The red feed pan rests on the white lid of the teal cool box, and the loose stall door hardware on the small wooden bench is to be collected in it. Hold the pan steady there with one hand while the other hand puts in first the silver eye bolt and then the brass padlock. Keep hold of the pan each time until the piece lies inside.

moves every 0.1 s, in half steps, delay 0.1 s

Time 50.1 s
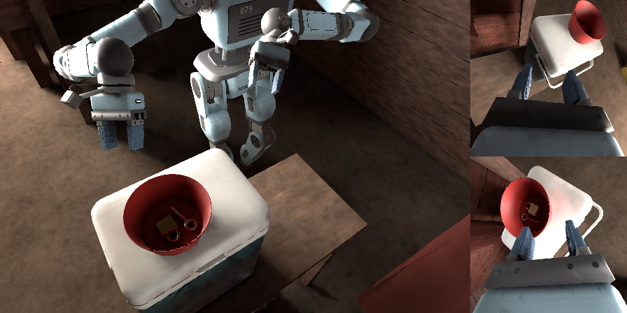C550 R447622353506577437405525521055e384634446 L525622408485556418403475501055e615620497

done
